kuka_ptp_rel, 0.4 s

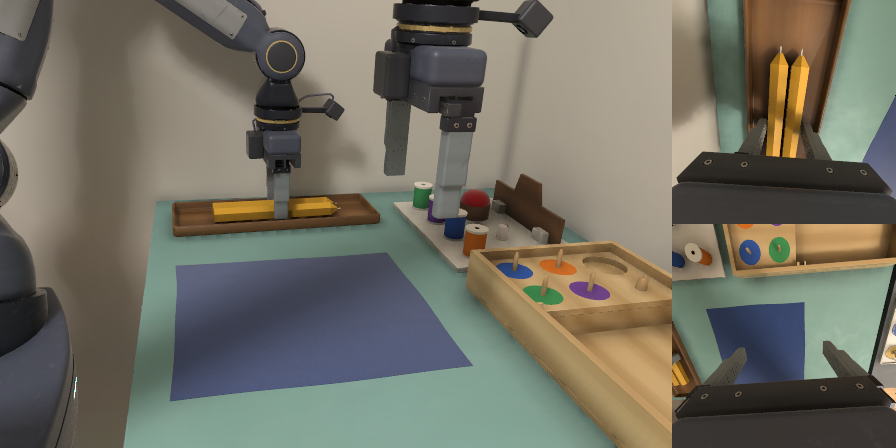R joints -33 39 -8 64 -13 87 29, 513 -34 170, 0 0 -100, 0 -100 0, 110. L joints 9 21 -1 101 -23 57 3, 442 319 23, 0 0 -100, 2 -100 0, 49. Torso joints 374. Base. Camera 306 -489 323, 26 89 -37, 97 -26 4

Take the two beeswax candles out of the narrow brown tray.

L: PTP_REL {A1 0.21, A2 0.37, A3 -0.12, A4 0.18, A5 -0.07, A6 -0.59, A7 -0.08}
L: GRIP(41.8)
